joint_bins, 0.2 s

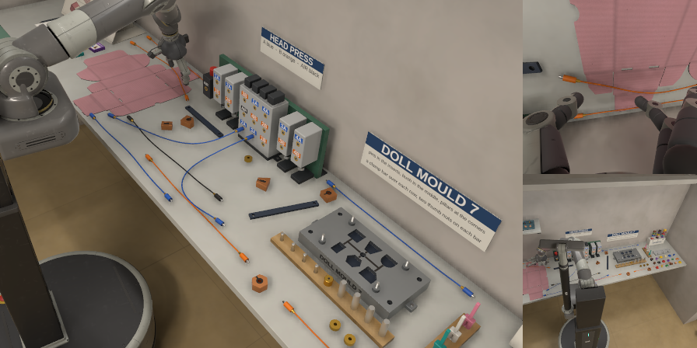R joints -6 70 46 80 -77 47 -34, 647 412 86, 20 20 -96, -8 98 19, 90, tips 0 -59 176, 30 125 157, 0 55 178, -30 124 157. Torso joints 866. Base. Camera -28 -1224 1107, 42 62 -66, 86 -51 6

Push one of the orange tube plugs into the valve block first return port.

123 122 122 134 121 132 170 119 128 128 128 128 128 128 128 125 124 128 128 128 128 128 128 128
